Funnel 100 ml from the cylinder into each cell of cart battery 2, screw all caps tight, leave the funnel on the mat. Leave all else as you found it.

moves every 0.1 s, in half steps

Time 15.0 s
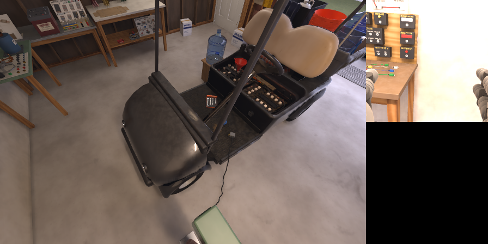C554 R472715023419501442442499581152t500408677i515590678m485590678e571785158

B523503502
B520503502
B517502501
B513501501
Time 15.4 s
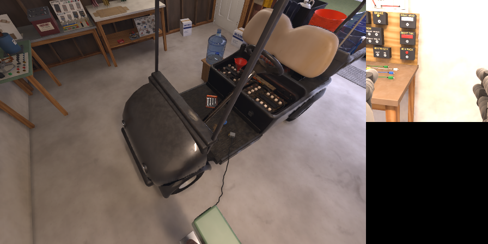C554 R465715017419501442442499581152t500408677i515590678m485590678e564785152

B509501501
B505501500
hold
B503500498
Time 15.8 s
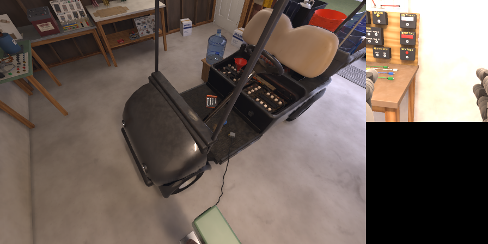C554 R464715015419500442442499581152t500408677i515590678m485590678e562785150

B508499495
B512499493
B517499490
B522498487
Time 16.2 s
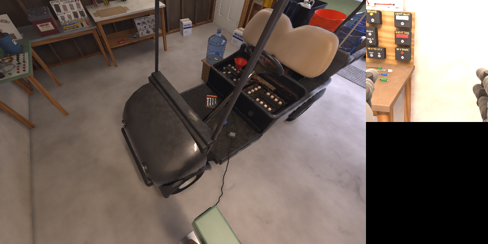C554 R456715017417500444444499583152t500408677i515590678m485590678e558785149

B527498485
B531498482
B535498479
B539497477
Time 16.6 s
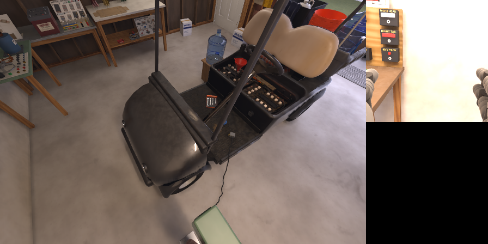C554 R440715021414501449449499586152t500408677i515590678m485590678e550785147

B543497475
B547497473
B550496471
B553495470
